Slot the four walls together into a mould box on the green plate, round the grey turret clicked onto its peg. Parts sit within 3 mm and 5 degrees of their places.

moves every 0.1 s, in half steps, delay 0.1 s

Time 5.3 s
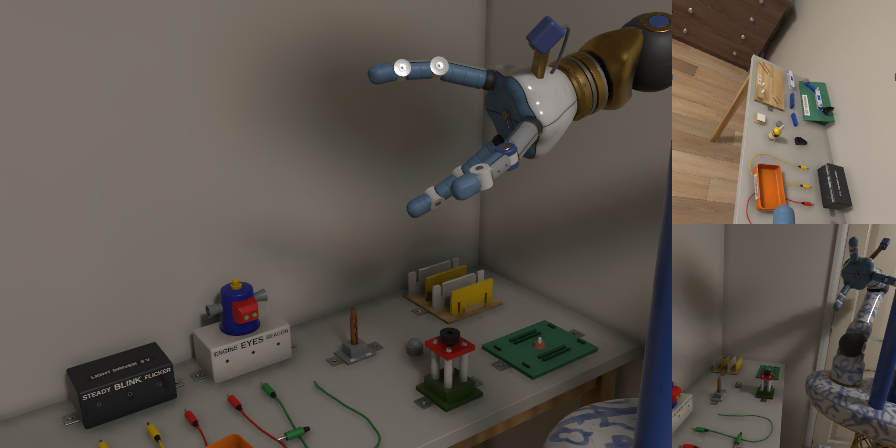C521 R517548407408529472469494595142t500418647i571541647m429541647e653537408

hold
R501500515t500506500i495497500m505497500
R502500539t500512500i490494500m510494500
R503500542i490494500m510494500
Rt500509499i491495499m509495499
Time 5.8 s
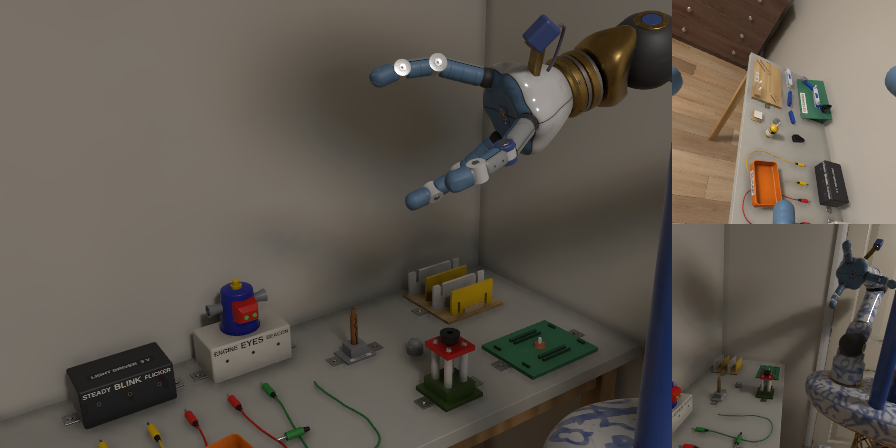C521 R517548413409529471469494595127t500428647i562536647m438536647e653536410

Rt500506500i491495500m509495500
Rt500506500i490495500m510495500
Rt500506500i490494500m510494500
Rt500507500i490494500m510494500
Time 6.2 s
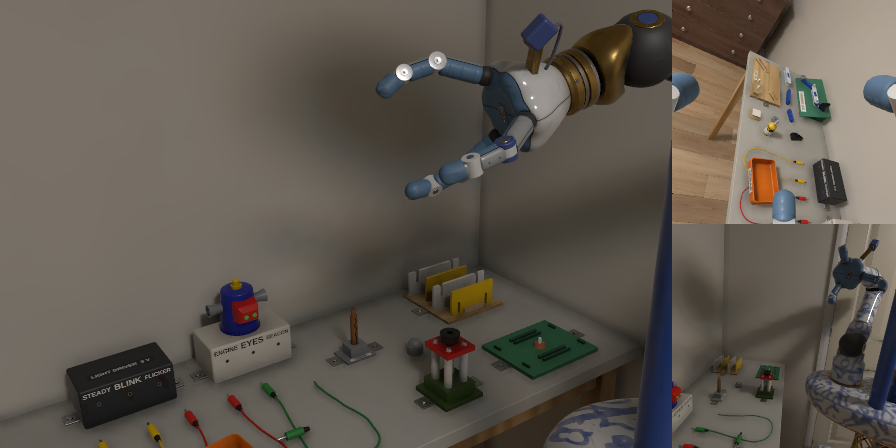C521 R517548413408529472469494595105t500436647i551530647m449530647e653536410

Rt500507500i490494500m510494500
Rt500508500i490494500m510494500
Rt500508500i490494500m510494500 B505502500
Rt500509500i490494500m510494500 B511504500
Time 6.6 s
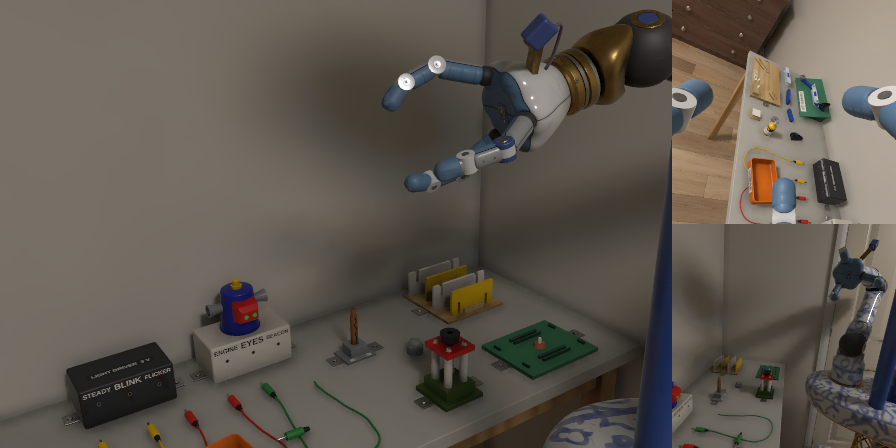C521 R517548413408529472469494595082t500445647i540523647m460523647e652536410

Rt500509500i495497500m505497500 B512504500
Rt500509500i495497500m505497500
Rt500512500i496498500m504498500
Rt500501500i497499500m503499500
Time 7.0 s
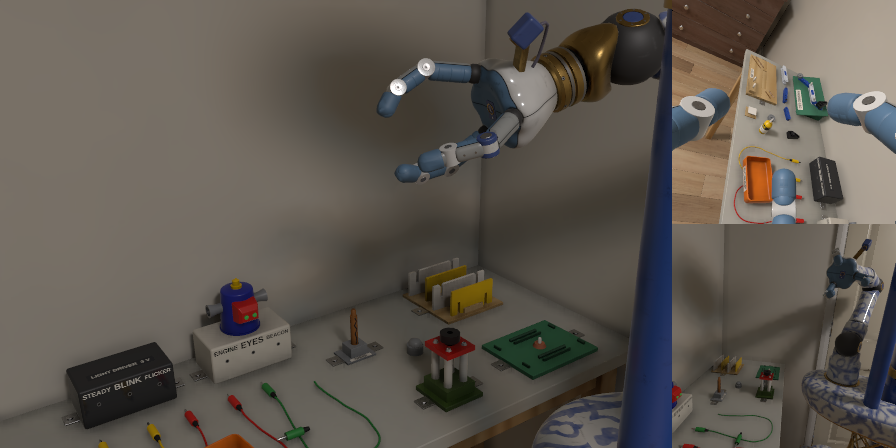C521 R516548416408529472469494595064t500457647i533519647m467519647e651536413

Rt500505499i491495498m509495498
Rt500503500i499499500m501499500
Rt500505500
Rt500501500i502501500m498501500
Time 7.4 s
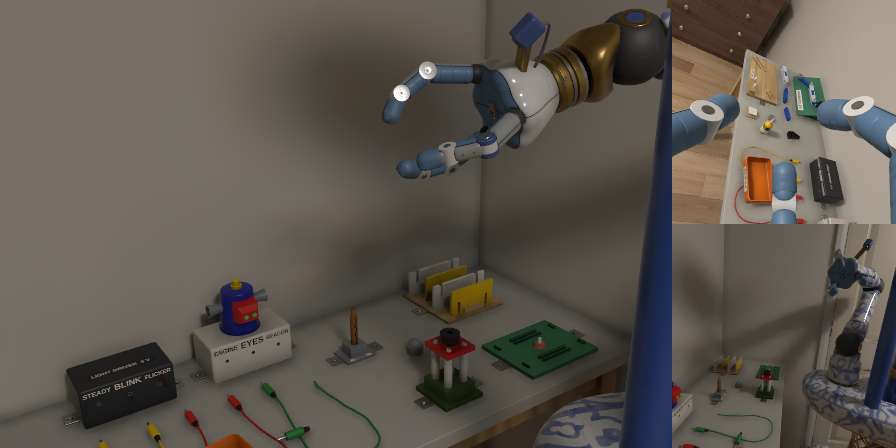C521 R516548416408529472469494595055t500462647i529517646m471517646e651536413

Rt500502500i502501500m498501500
Rt500502500
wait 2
R499502502
R491510512503502497500
R479524526510506491500
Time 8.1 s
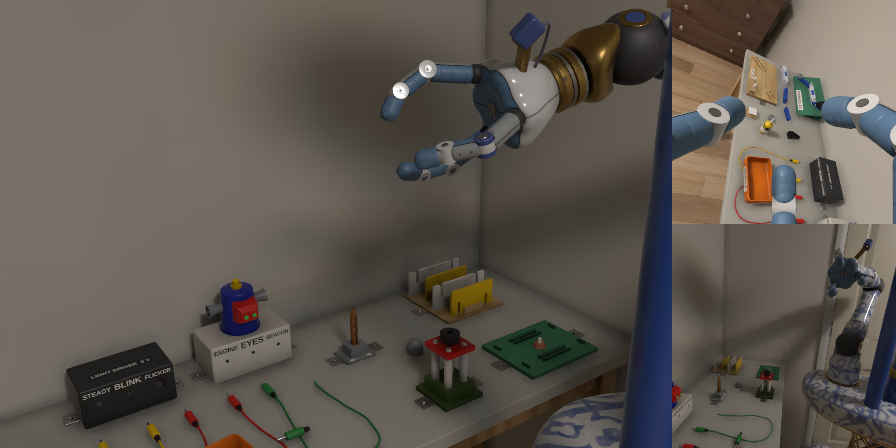C521 R516548417409529472469494595055t500464647i531518646m469518646e650536413

R465540546517510485500
R455556566523512479500
R449574587528514472500
R451590605530516467500
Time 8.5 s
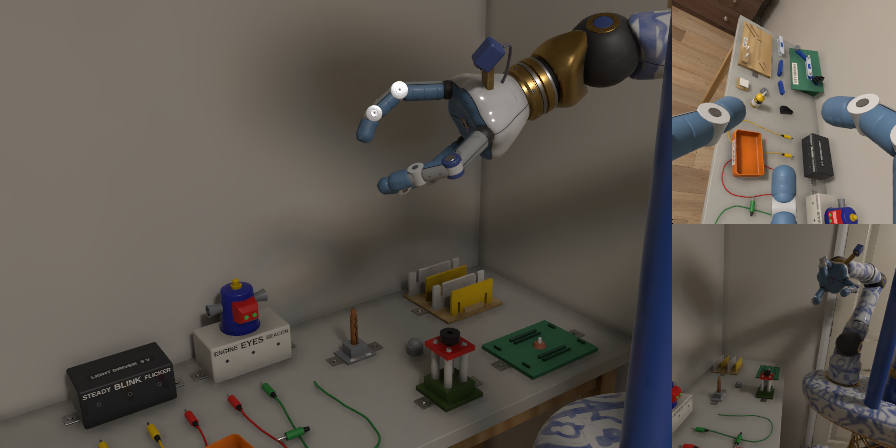C521 R508558428411543483474485595055t500464647i531518646m469518646e637528412

R457606623532514461500
R468620642534514457500
R481630654533512455500
R499638656530508451500
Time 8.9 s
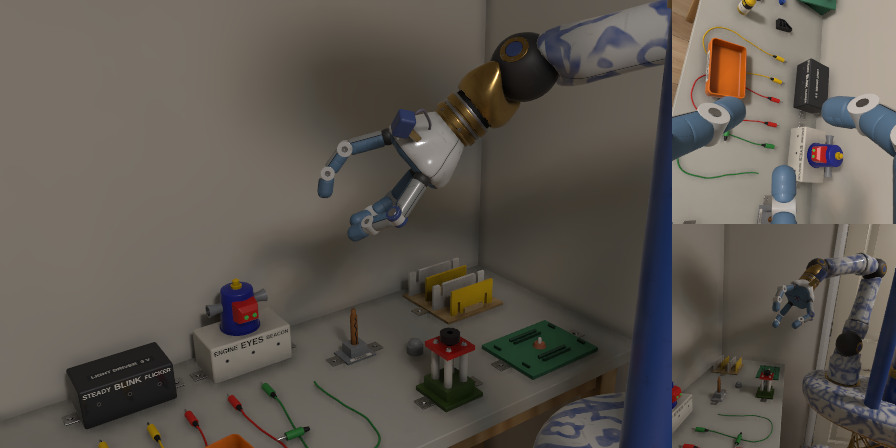C521 R501582456427568503476470592056t500464647i531518646m469518646e612520416

R518642657526504450500
R536644651521502450500
R549640639516500455500e398520587
R557632623512498458500e415530591
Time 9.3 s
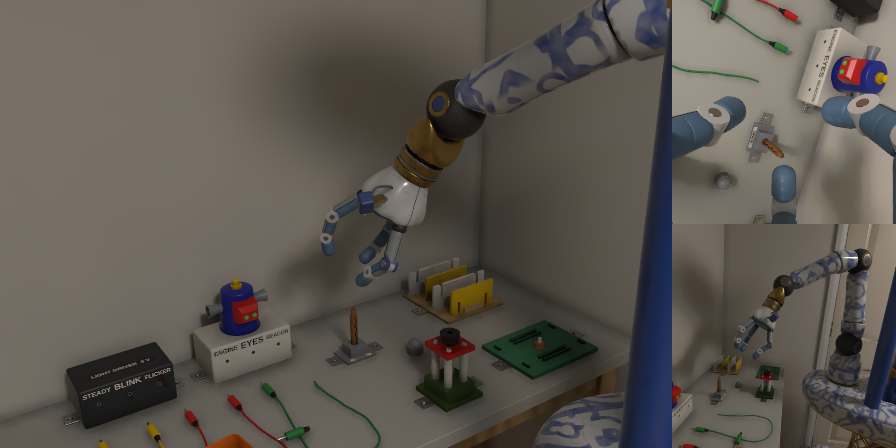C521 R506612488455588516466466588056t500464647i531518646m469518646e587522433

R561622607508496462500e433534590
R559606585505494470500e448536579
R555590564503496475500e464534565
R546568548501496481500e474528550
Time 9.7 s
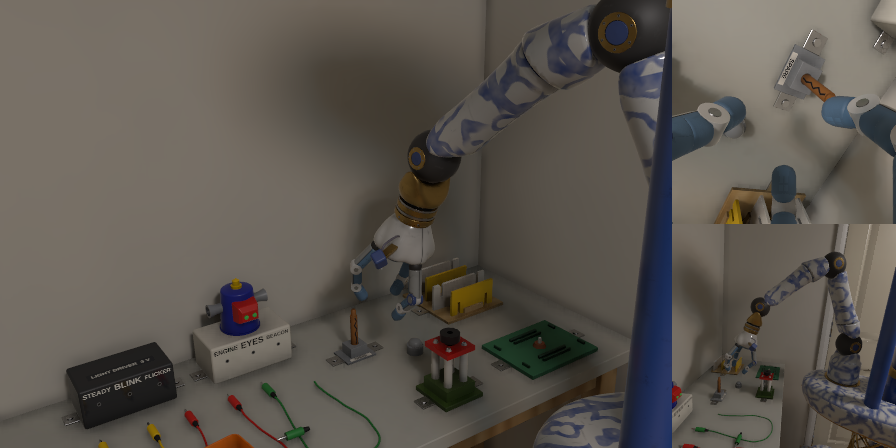C521 R519637509477596519455473585056t500464647i531518646m469518646e575529450

R531544529501498487500e485520533
R516522515
R507508505501500496500
hold
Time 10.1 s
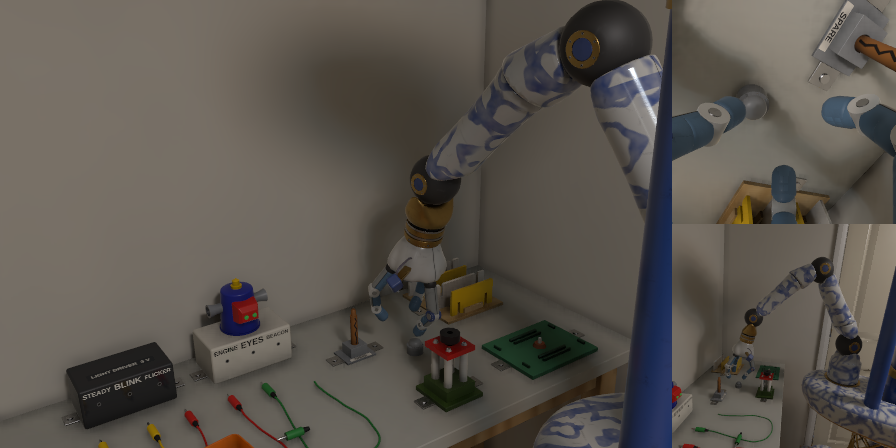C521 R525645514484597518452476584056t500464647i531518646m469518646e573532455

hold
hold
R507516498488500491500t500505500i496498500m504498500
R513536499477500482500
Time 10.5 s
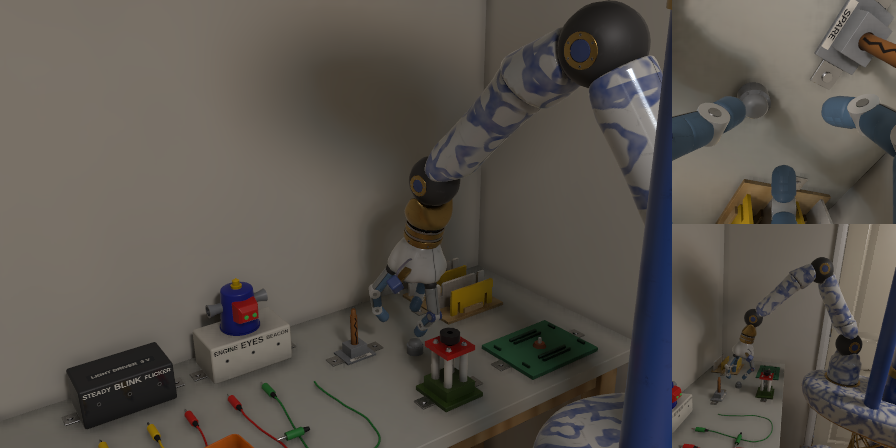C521 R525645514486597518451477584055t500464647i531518646m469518646e572533456

R513548499474500479500t500505500i496498500m504498500
R511546498478500481500t500505500i496498500m504498500
R507540498487500489500t500505500i496498500m504498500
R502532501t500505500i496498500m504498500
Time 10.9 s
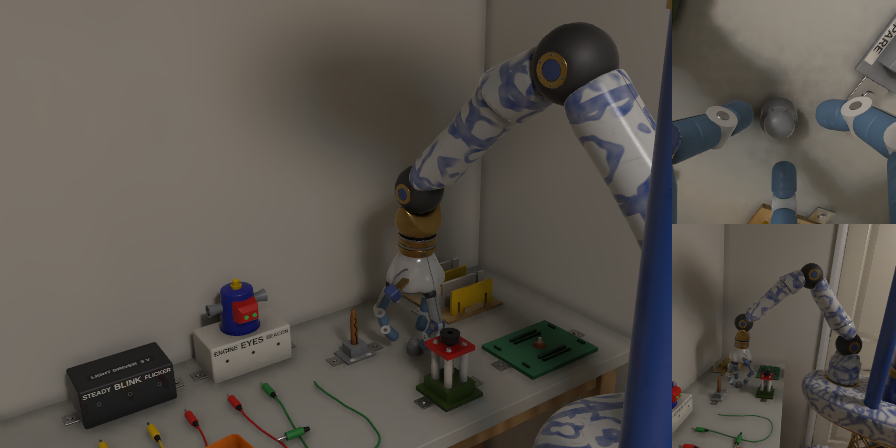C521 R528655513499600501449499586044t500471647i526515646m474515646e566541464

R500518500t500505500i496498500m504498500
R500506500500500500500t500505500i496498500m504498500
Rt500505500i496498500m504498500
Rt500505500i496498500m504498500
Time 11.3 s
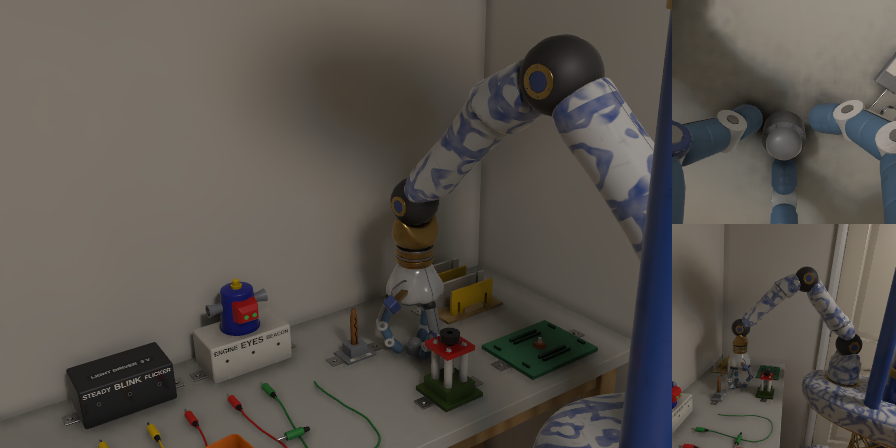C521 R528658513500600500449500586033t500477647i522513646m478513646e566542466

Rt500505500i496497500m504498500
Rt500505500i496497500m504497500
Rt500505500i496497500m504497500
Rt500503499i497498499m503498499
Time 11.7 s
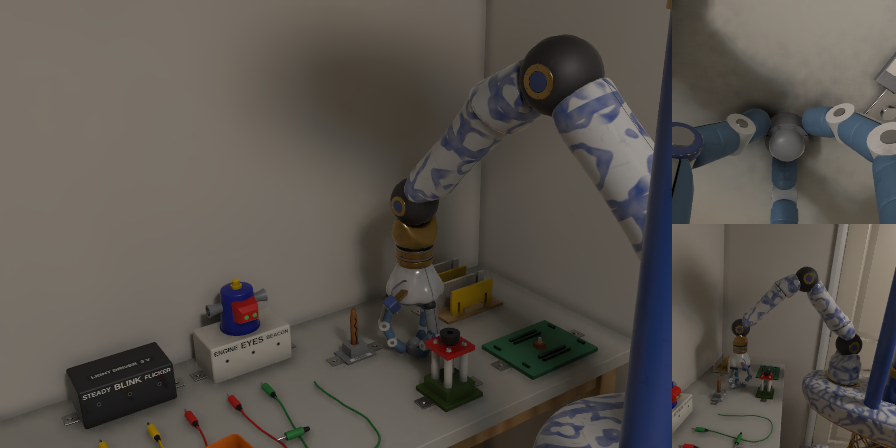C521 R528658513500600500449500586025t500482647i519511647m481511647e566542465

R503496499t500508495i489493494m511493494
R504474500t500514492i482489489m518489489
R511450500502500501500t500516491i480489488m519489488
R537444497509500505500t500515493m518489490
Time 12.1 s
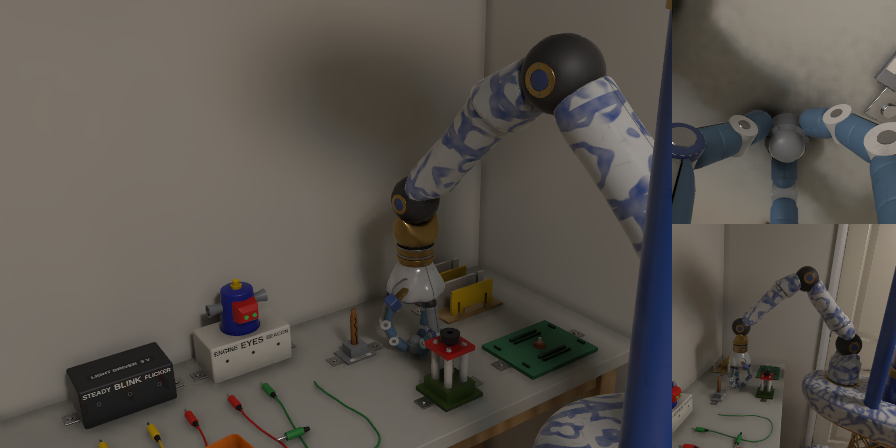C521 R529655513500600500449500586021t500483646i517509646m483510646e568539463

R566450496515500510500i482490490m518490490
R581464495522500515500t500514493
R584478494527500515500
R590490494521500508500
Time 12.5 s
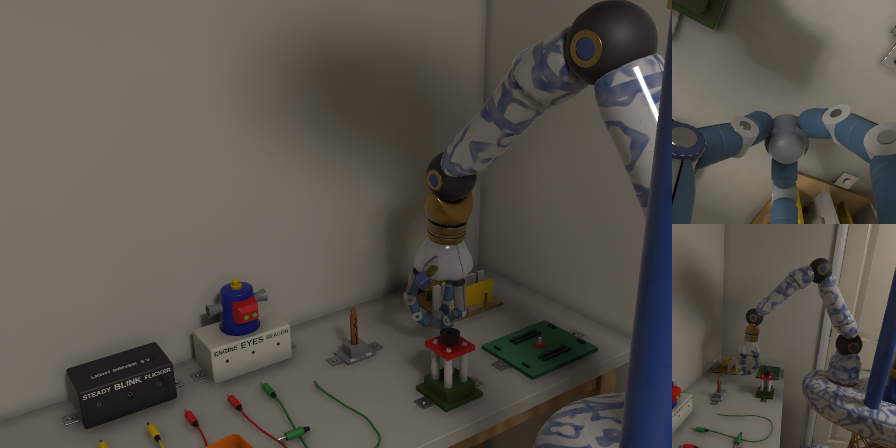C521 R542646513491599513450484585021t500484646i517509645m483510645e581528452

R596494496
R595498498494502493500
R589502498480502486500
R586508499472500483500
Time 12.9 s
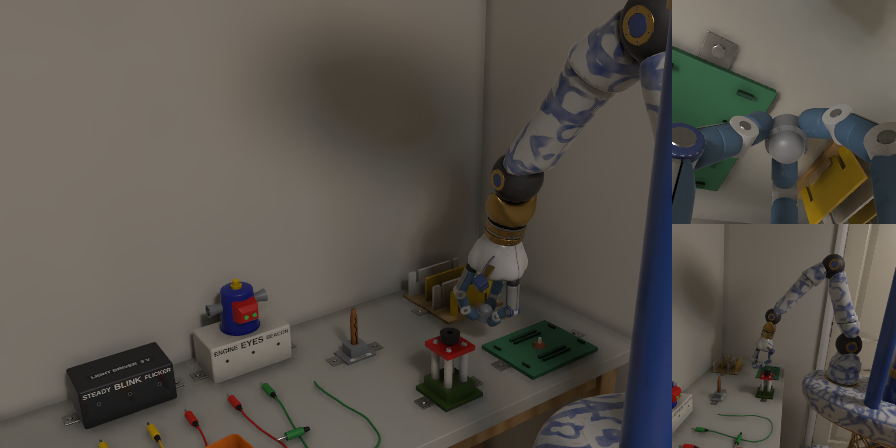C521 R562645511492598517450482585021t500484646i517509645m483510645e589526449

R583514502473500487500
R564524501481500493500
R541532499491500495500i481493490m518489490
R520522497497500497500i482497492m518487489
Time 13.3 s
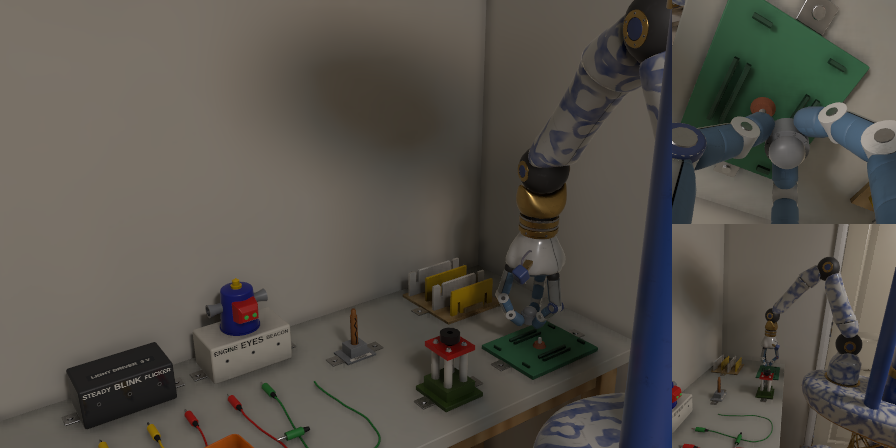C521 R577649511499600501449499586019t500485645i516505644m482512646e591528456

R507508498
Ri483499493m519485489
hold
hold
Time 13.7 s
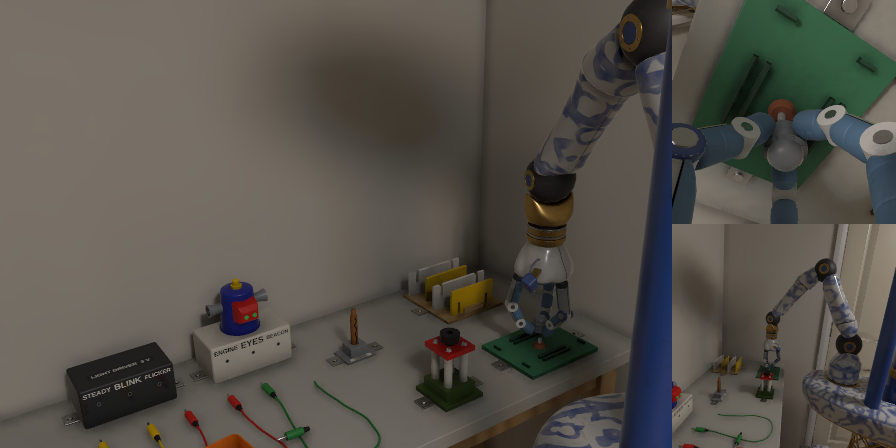C521 R579651511500600500449500586019t500485645i514508645m480510647e591529457

Rt500511494m522489487
Rt500511495i485493492
Rm524492487
hold
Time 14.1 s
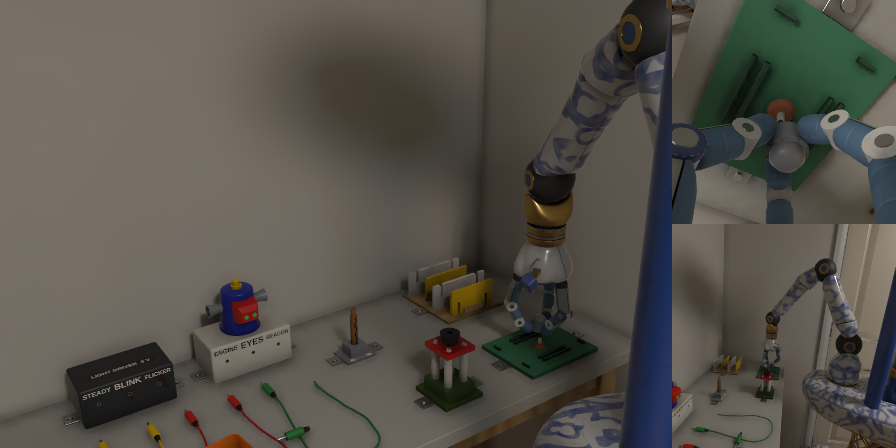C521 R579651511500600500449500586020t500486645i513511645m479508646e591529457

hold
hold
hold
R501502498501500498500
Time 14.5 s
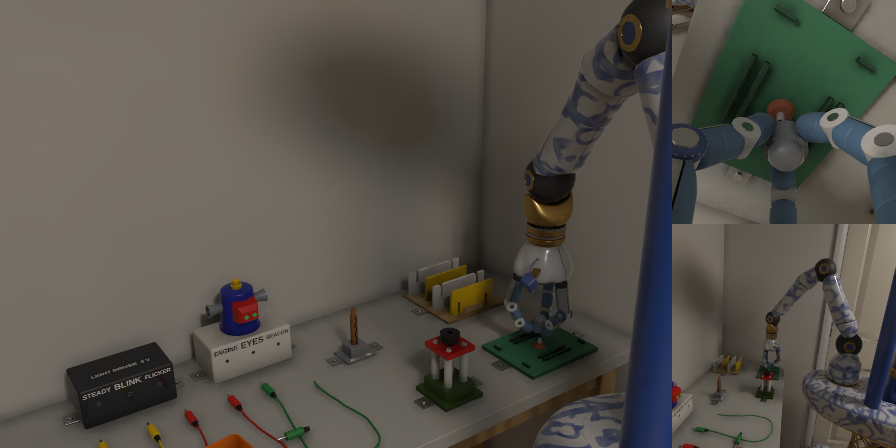C521 R579651511500600500449500586020t500485645i514510645m480511646e591529457

R500506494503500497500
R499508491503500497500
R499508491503500497500
R500508494
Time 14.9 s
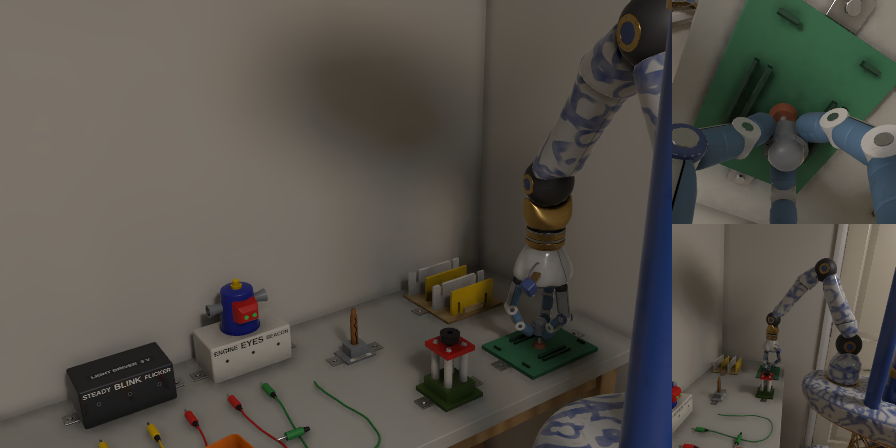C521 R579652509502600502449499586020t500485645i514509645m480511646e590528456

R501510498501500498500t499511494i485494492m523489487
R500512500
R500512500t499511494
R500512500t499511495
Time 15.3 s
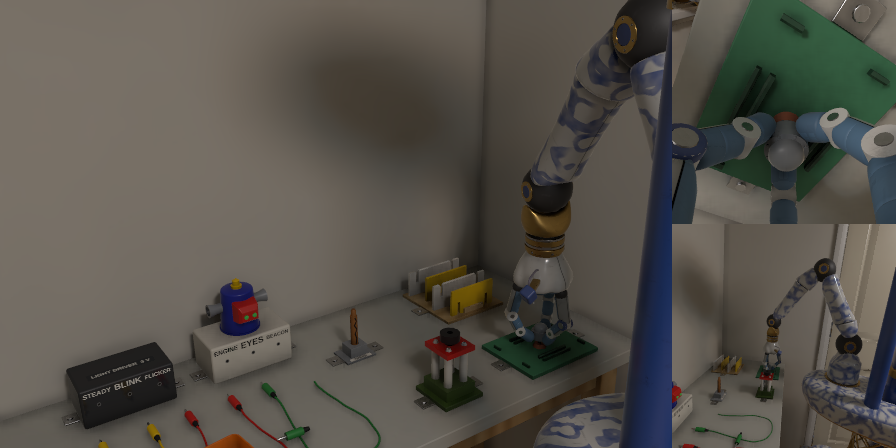C521 R579654509503600502449499586020t500486645i514509645m481511646e589529458

R500510500t499511495m523489487
Rt499510495
Rt499511495m523489487
Rt499511495
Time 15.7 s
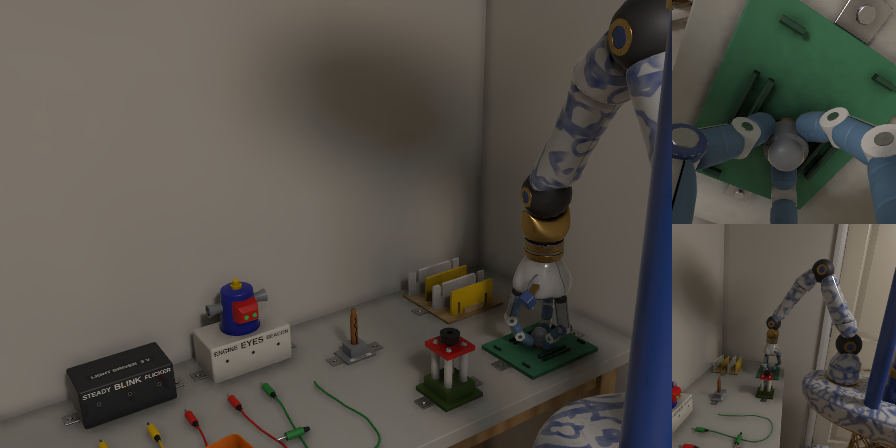C521 R579656509503600502449499586020t500485645i514509645m481511646e589530458

Rt499511495i485495493
R500502500t498516491i479491487m532484478
R500508500t498522487i472487481m537480471
R500512500t498522487m538480470
R500514500t498521487m537481471
R500518500t498521487m535481473
